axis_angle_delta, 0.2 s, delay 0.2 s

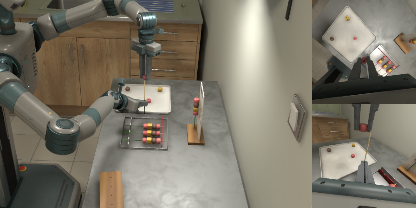R 639 -26 78, 54 72 -44, 80 -60 0, 2. L 639 7 200, 0 0 -100, 80 -60 0, 21. Base. Camera 695 -1573 1005, 0 86 -51, 100 2 3

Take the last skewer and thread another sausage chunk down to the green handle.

right position: 0.0 0.0 -1.9; rotation: 0.59 -0.67 -0.46 0.3; gripper: 0.0
left position: 1.3 -1.6 0.4; rotation: 0.02 -0.98 -0.22 0.2; gripper: 2.0
base: 0.0 0.0 0.0
